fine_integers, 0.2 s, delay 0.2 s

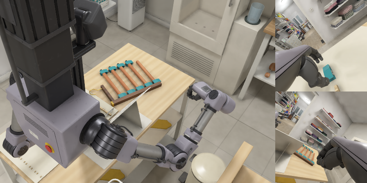R 602 -249 1142, 17 47 -87, 30 81 50, 0, tips 15 41 124, 21 51 125, 5 49 125, -12 41 60, -27 39 55. L 236 392 868, 1 6 -100, 0 -100 -6, 58, tips 14 -10 124, 24 -83 125, 5 -84 125, -11 -40 66, -27 -38 59. Base. Camera -393 -623 2231, 56 39 -73, 62 -79 5
60169,-24898,114234,5133,29069,7794,0,1494,4055,12416,2076,5107,12500,500,4883,12460,-1156,4145,6003,-2734,3863,5508,23645,39244,86770,-30851,-47,-96,5823,1446,-1031,12440,2382,-8346,12518,500,-8362,12486,-1132,-4032,6620,-2705,-3761,5931,0,0,0

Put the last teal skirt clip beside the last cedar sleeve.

60174,-24898,114239,5163,29067,7796,13,1510,4356,12311,2072,4875,12415,500,4871,12488,-1156,4116,5955,-2736,3860,5514,23639,39403,82747,-30874,91,28,5860,1455,-1009,12439,2380,-8366,12518,500,-8382,12490,-1134,-4031,6629,-2732,-3754,5940,12,6,-1
